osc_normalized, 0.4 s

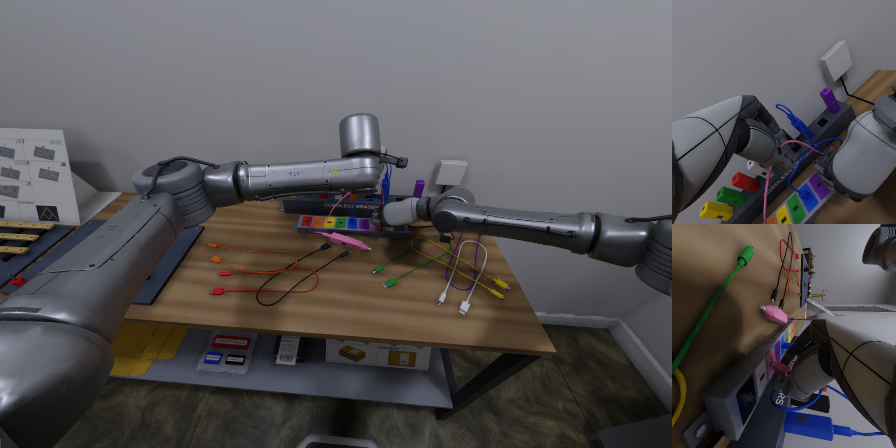R 725 -92 53, 72 27 -64, -32 95 4, 5, tips 17 38 132, 16 73 135, 7 46 75, -11 44 67. L 725 -58 182, 17 -4 -98, -95 26 -17, 0, tips 19 -45 123, 20 -56 124, 7 -48 70, -11 -46 62. Base. Head 4 42. Camera 139 6 557, 74 6 -68, 7 -100 0

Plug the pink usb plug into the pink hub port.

[0.001, -0.006, -0.004, -0.004, 0.001, -0.005, 0.53, -0.002, -0.012, 0.002, -0.004, 0.020, 0.002, 0.000, 0.008, 0.022, 0.000, -0.004, 0.013, 0.000, -0.005, -0.003, 0.000, 0.000, 0.000, 1.00, 0.000, 0.000, 0.000, 0.000, 0.000, 0.000, 0.000, 0.000, 0.000, 0.000, 0.000, 0.000, 0.000, 0.000, 0.000, 0.000, 0.000]
